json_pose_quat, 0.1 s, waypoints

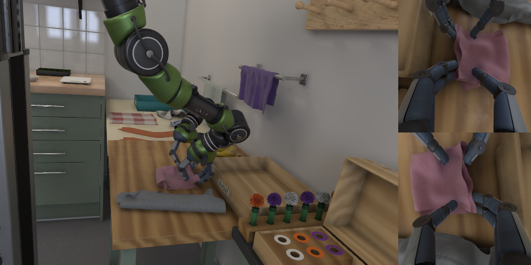R 441 -11 31, -5 40 -91, 100 0 -6, 26, tips 0 -22 145, 12 21 146, -12 21 147. L 434 80 35, -4 -61 -79, -100 0 5, 26, tips 0 22 146, 12 -21 147, -12 -21 146. Camera 199 -919 455, 25 93 -28, 97 -23 10
{"right": {"position": [0.441, -0.011, 0.031], "rotation": [0.166, -0.695, -0.688, -0.127], "gripper": 0.026, "thumb": [0.000, -0.022, 0.145], "index": [0.012, 0.021, 0.146], "middle": [-0.012, 0.021, 0.147]}, "left": {"position": [0.434, 0.080, 0.035], "rotation": [0.245, 0.674, -0.663, 0.214], "gripper": 0.026, "thumb": [0.000, 0.022, 0.146], "index": [0.012, -0.021, 0.147], "middle": [-0.012, -0.021, 0.146]}}

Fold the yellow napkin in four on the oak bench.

{"right": {"position": [0.442, -0.011, 0.031], "middle": [-0.012, 0.020, 0.147]}, "left": {"position": [0.435, 0.080, 0.036], "rotation": [0.241, 0.674, -0.665, 0.215], "middle": [-0.012, -0.021, 0.147]}}
